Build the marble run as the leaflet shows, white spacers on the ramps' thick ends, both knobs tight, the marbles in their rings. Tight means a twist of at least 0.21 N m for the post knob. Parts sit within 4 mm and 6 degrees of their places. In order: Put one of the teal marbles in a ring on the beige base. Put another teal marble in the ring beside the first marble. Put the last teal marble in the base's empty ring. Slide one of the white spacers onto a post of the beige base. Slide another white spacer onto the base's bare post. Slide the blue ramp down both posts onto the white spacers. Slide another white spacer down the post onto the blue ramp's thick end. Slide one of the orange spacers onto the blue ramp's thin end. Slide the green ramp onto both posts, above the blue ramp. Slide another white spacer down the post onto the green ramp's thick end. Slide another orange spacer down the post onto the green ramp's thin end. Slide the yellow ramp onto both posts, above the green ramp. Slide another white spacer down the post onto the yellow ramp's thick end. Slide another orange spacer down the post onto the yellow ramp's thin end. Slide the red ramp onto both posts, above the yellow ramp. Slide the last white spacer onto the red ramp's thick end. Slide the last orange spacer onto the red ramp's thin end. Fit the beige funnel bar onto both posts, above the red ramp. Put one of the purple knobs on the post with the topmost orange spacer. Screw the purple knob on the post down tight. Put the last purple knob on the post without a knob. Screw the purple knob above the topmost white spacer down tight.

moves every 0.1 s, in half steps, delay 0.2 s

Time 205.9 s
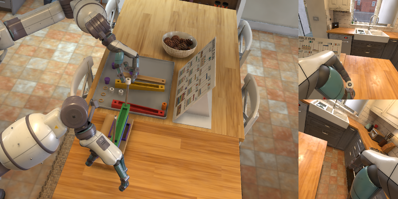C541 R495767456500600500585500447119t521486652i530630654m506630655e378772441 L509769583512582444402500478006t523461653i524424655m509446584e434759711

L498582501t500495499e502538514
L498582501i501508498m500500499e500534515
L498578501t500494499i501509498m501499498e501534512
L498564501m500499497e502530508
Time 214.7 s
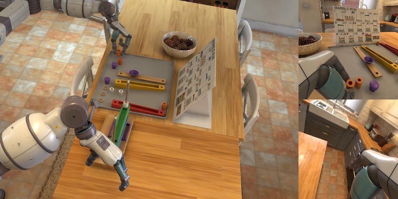C541 R495767456500600500585500447119t521486652i530630654m506630655e379772441 L498820715491582444401500516007t521463653i524426655m509445580e366791769

L491440417500496500500e510488497
L490452401500494500500e512488497
L488462393500494500500
L488464391500494500500
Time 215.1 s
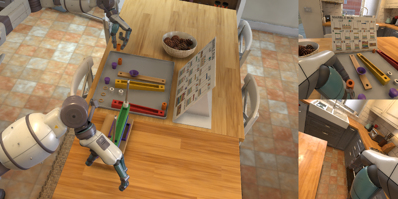C541 R495767456500600500585500447119t521486652i530630654m506630655e379772441 L496807701493582443401500513007t521463653i524426655m509445579e368789769

L487468389500494500500
L488466391498494501500
L488464391498494499500e541482484
L488466391e544480481
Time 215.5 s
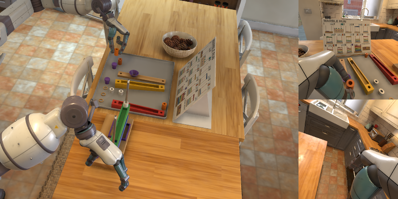C541 R495767456500600500585500447119t521486652i530630654m506630655e379772441 L494800678495582443400499508007t521463653i524426655m509445579e374787767

L487466389500496500500e552478477
L488466391500494500500e555480474
L488464391500494500500e559476473
L488468391500494500500e561474466
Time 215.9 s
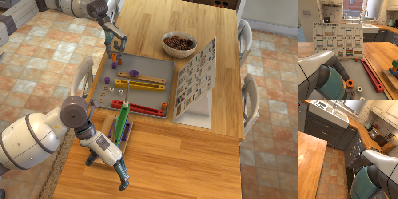C541 R495767456500600500585500447119t521486652i530630654m506630655e378772441 L492793656497582443400500504007t521463653i524426655m509445579e384783762

L488466391500494500500e566472460
L488466391499494498500e568468453
L487464389499494498500e569464449
L487466389500494500500e571460442
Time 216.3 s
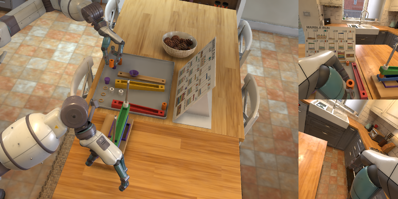C541 R495767456500600500585500447119t521486652i530630654m506630655e379772441 L489785631500582443400500499007t521463653i524426655m509445579e397777754

L487466389500494500500
L488466391500494500500
L488466391500494500500e567460429
L488466391499494498500e563452422
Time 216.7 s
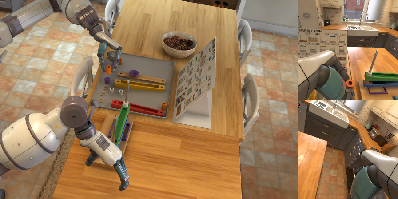C541 R495767456500600500585500447119t521486652i530630654m506630655e379772441 L486778608503582443400500495007t521463653i524426655m509445579e412769742

L488464391499494498500e560452418
L488464391500494500500e556450413
L487464389500494500500e553450408
L487468389500494500500e548452405
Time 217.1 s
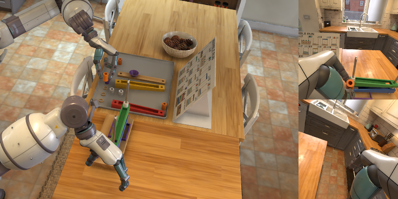C541 R495767456500600500585500447119t521486652i530630654m506630655e379772441 L484771589505582443400500491007t521463653i524426655m509445579e424759725

L488466391499494498500e542452401
L488466391499494498500e536452400
L488464391499494498500e530452396
L488466391500494500500e525454393
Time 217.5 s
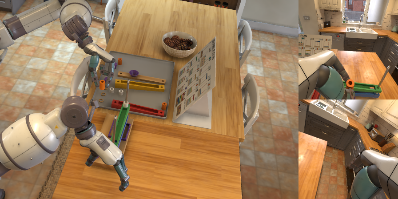C541 R495767456500600500585500447119t521486652i530630654m506630655e379772441 L482765566507582443401500487007t521463653i524426655m509445579e433749705

L490466393500494500500e520456390
L496466391499494498500e516460389
L519472407499494498500e513472399
L552484435499494498500e511490424
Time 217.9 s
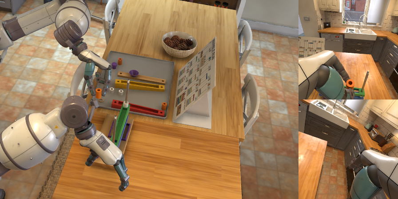C541 R495767456500600500585500447119t521486652i530630654m506630655e379772441 L480757544509582444401500483007t521463653i524426655m509445579e438740682

L569496466498494501500e511504451
L563500486498496499500e509508473
L539500497
hold
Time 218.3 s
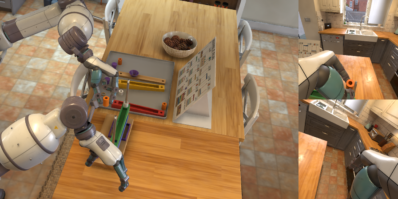C541 R496767456500600500585500447119t521486652i530630654m506630655e379772441 L493755534511582444402500480007t521463653i524426655m509445579e440739670

L502498501
hold
hold
hold
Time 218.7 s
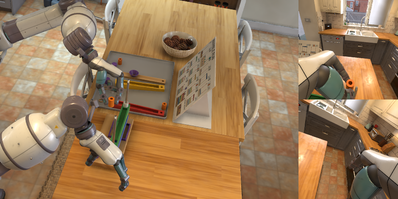C541 R495767456500600500585500447119t521486652i530630654m506630655e379772441 L493755534512582444402500479007t521463653i524426655m509445579e440740669

hold
hold
L510504483
L521510465
L524518460
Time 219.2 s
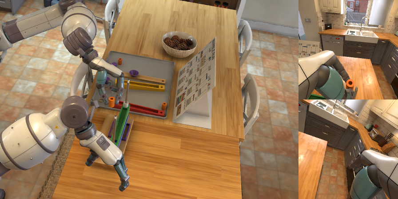C541 R495767456500600500585500447119t521486652i530630654m506630655e379772441 L494755534512582444402500479007t521463653i524426655m509445579e441740669

L518522468
L510526485500498500500e504508486
L501526498e503506497
L499524502e504510505
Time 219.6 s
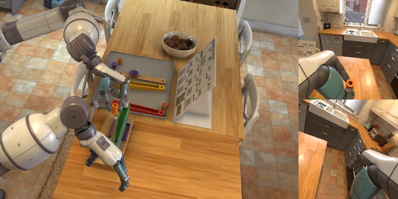C541 R495767456500600500585500447119t521486652i530630654m506630655e379772441 L498759527512582444402500479007t521463653i524426655m509445579e442742662

L501526502e504512507
L500542500e507518509
L500554500e509522508
L498572501e513534509
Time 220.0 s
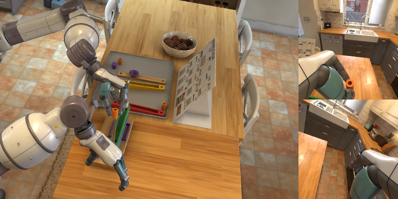C541 R495767456500600500585500447119t521486652i530630654m506630655e379772441 L498764527512582444402500479007t521463653i524426655m509445579e443745663

L498582501e515540508
L498586501e513536509
L498588501e513540509
L496586501e512540507
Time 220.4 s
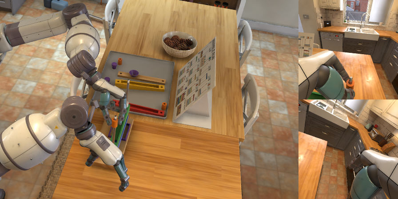C541 R495767456500600500585500447119t521486652i530630654m506630655e379772441 L498781527513582444402500478007t522462653i524425656m509445579e446752665

L498584501e512540505
L498566501e509530502
L498552501
L498526501
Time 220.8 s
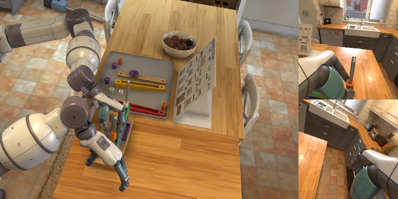C541 R495767456500600500585500447119t521486652i530630654m506630655e378772441 L498796527513582444402500478007t522462653i524425656m509445579e448759666

hold
L498502501
hold
Lt500494499i501508498
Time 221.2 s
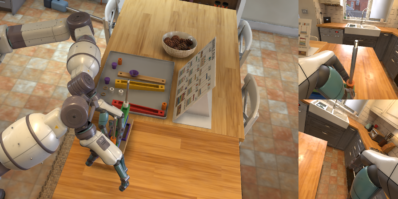C541 R495767456500600500585500447119t521486652i530630654m506630655e378772441 L498801527513582444402500478007t522462653i524425656m509445579e449761666

Lt500498499i500503499
Lt500501500i500499500
hold
Lt500501500
Lt500501500i500500499
Lt500503500i500498500
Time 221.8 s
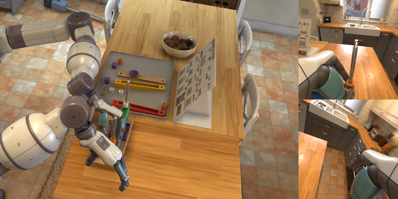C541 R495767456500600500585500447119t521486652i530630654m506630655e378772441 L498801527513582444402500478009t522463653i523423656m509445579e449761666

Lt500506500i499492499m500500502
Lt500509500i499489499m500503505
Lt500511500i499489499m500501508
Lt500509500i499492500m500500508
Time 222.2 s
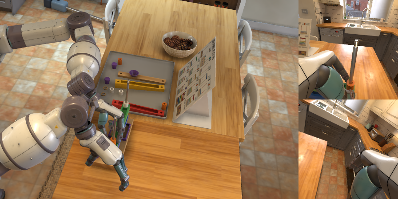C541 R495767456500600500585500447119t521486652i530630654m506630655e378772441 L498801527512582444402500479016t522468653i523418655m509445580e449761666

Lt500505500m499499507
Lt500501500m499499505
Lt500499500
L499496502m500500502
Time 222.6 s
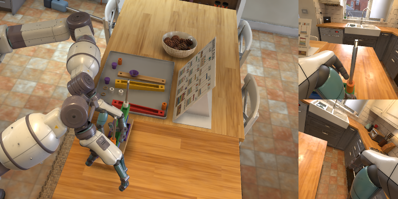C541 R495767456500600500585500447119t521486652i530630654m506630655e378772441 L498801527512582444402500479030t521477653i522408655m509446590e449761666

L496480514
L493460527500502500500
L486448537500504500500e486470539
L472448539502506501500
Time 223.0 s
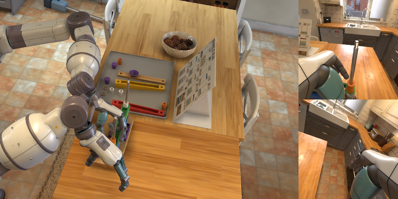C541 R495767456500600500585500447119t521486652i530630654m506630655e378772441 L497798529512582444402500479029t522476653i522408655m508446593e448760668

L439464534506514500500
L412482525509524502500e486484546
L394496522511530503500e485484544
L399500527513532502500e484484546
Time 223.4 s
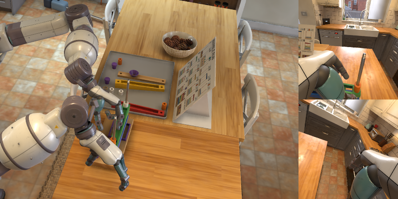C541 R495767456500600500585500447119t521486652i530630654m506630655e379772441 L488790536509583446401501486029t522476653i522408655m508446593e445755678

L430508547515534500500
L469514573515536500500
L508522593512534499500e477536602
L532526603510532499500e472538604
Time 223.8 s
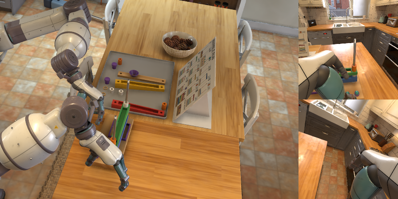C541 R495767456500600500585500447119t521486652i530630654m506630655e379772441 L471791543498588453400502508029t522476653i522408655m508446593e441754690

L541528605510532499500e469542601
L542526604512532497500e467540588
L540526603512532497500e467540580
L540526603512530497500e467538572
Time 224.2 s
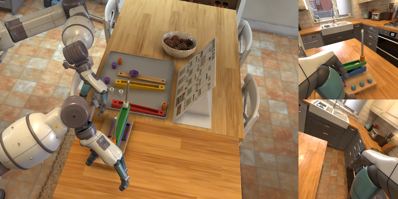C541 R495767456500600500585500447119t521486652i530630654m506630655e379772441 L476796565489592461405502531029t522476653i522408655m508446593e435762710

L540524603512530497500e468538563
L540528603512530497500e468536557
L540526603512530497500e468534555
L540528603509530495500e471536546
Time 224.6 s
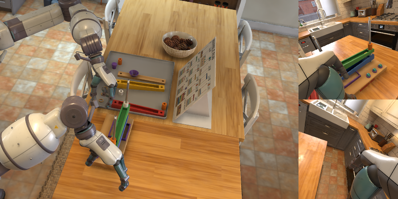C541 R495767456500600500585500447119t521486652i530630654m506630655e379772441 L484802586485595472414501551029t522476653i522408655m508446593e428770724

L540526603509532493500e471536544
L538528604508532491500e470536542
L538528604508530491500e471530537
L538526604508530491500e474528532
